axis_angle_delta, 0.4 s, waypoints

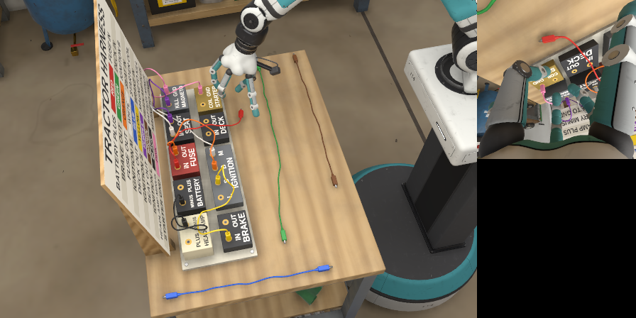R 639 -181 114, 36 5 -93, 92 17 36, 44, tips 0 -30 147, 111 -36 131, 17 24 146, -18 25 147, -113 -36 129. Base. Camera 731 747 1171, -6 -55 -84, -98 18 -5

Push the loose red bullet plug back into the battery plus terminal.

position: -1.0 0.7 -0.5; rotation: -0.24 0.55 0.80 17.0; gripper: 2.3; thumb: 0.0 1.5 -0.6; index: -0.2 0.0 0.2; middle: -0.8 -1.1 -0.5; ring: 0.8 -1.1 -0.5; little: 0.4 0.1 0.3
